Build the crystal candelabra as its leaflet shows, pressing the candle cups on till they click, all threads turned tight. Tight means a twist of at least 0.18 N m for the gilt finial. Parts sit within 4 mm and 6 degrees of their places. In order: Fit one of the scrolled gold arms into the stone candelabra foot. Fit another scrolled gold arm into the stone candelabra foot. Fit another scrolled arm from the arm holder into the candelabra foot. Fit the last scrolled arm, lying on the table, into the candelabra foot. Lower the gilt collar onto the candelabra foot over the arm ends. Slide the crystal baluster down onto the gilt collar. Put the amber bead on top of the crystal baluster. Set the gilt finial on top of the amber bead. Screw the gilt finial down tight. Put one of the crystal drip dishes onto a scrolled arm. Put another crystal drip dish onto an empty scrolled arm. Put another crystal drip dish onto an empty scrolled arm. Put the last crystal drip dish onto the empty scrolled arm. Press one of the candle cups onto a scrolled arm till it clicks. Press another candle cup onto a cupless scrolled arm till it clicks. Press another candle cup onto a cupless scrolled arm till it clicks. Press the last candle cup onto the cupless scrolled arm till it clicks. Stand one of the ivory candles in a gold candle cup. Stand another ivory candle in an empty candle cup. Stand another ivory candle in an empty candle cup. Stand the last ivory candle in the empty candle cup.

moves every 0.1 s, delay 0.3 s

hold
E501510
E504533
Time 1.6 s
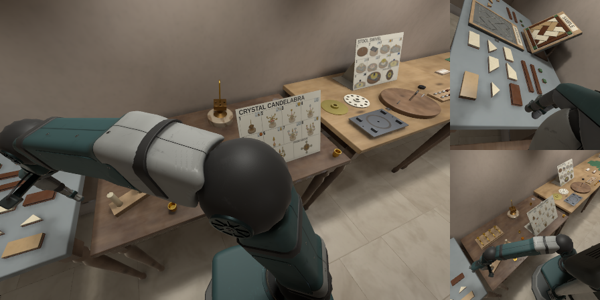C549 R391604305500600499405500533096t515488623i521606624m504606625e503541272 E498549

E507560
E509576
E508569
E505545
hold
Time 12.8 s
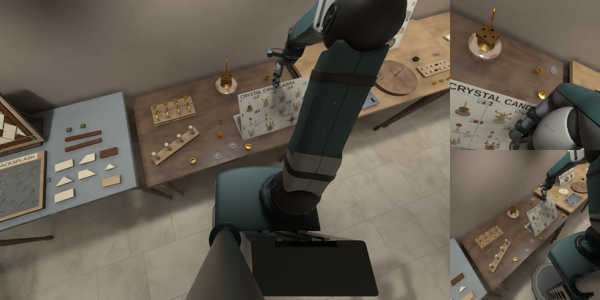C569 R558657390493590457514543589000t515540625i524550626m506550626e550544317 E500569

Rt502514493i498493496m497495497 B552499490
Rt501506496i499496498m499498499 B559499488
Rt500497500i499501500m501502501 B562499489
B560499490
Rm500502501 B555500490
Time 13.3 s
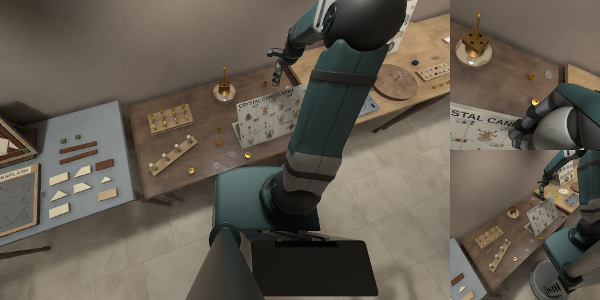C569 R558657390493590457514543589000t516545623i525549625m505547624e550544317 E500569

Ri500499500 B547500492
B536500493
B523500494
B510500499
Rm500499500 B508500510
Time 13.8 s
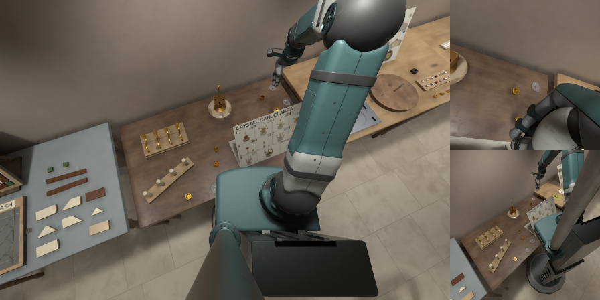C569 R558657390493590457514543589000t516542623i524551625m505550625e550544316 E500569

Rt500501500 B517500527
B530501545
R498503505m501500500 B541502558
Ri499498500 B547503565
B548503567
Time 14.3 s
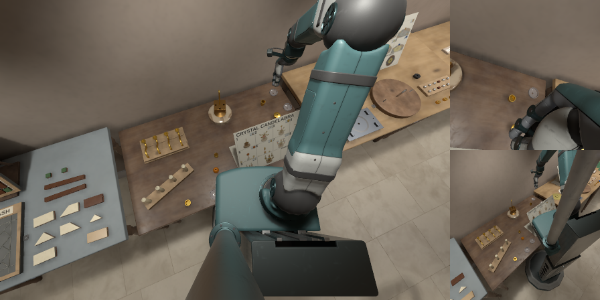C569 R558657391493590458514543589000t516542623i525551626m505549625e550544319 E500569

R499499499m500499499 B546503564
Rt500502500i499498499 B541502556
B532501543
R501499499 B520501528
B508500512
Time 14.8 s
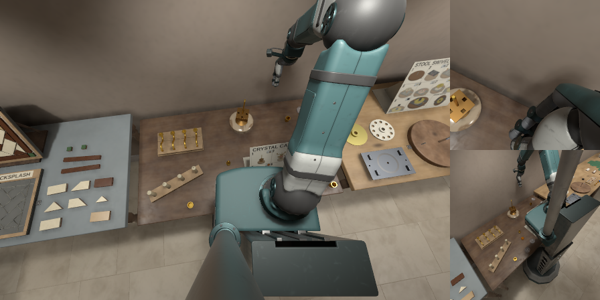C569 R557657390493590457514543589000t516542623i524550626m506549625e550544317 E500569

R502498497
hold
hold
hold
hold
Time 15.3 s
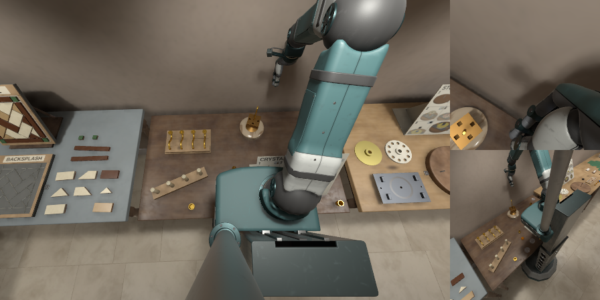C569 R558657390493590457514543589000t516542624i524550625m506549625e550544316 E500569

R500500499
hold
hold
hold
R500502500
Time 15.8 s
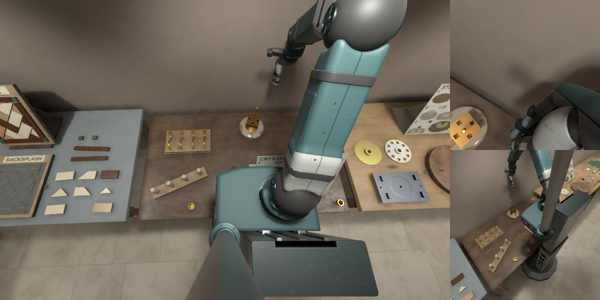C569 R558657390493590457514543589000t516542624i524550625m506549625e550544317 E500569

R500507500e500508500
R500515500e500516499
R500522500e500522500
R500526500e500523502
R500526500e500523502
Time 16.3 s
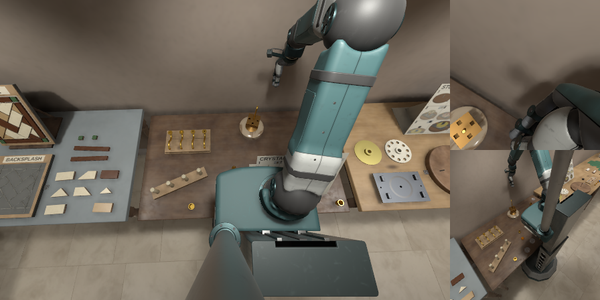C569 R558658390493590457514543589000t516542624i524550625m506549625e550544317 E500569

R500524500e500522501
R500521500e500521500
R500519499e500520499
R500519500e500520499
R500521500e500521500
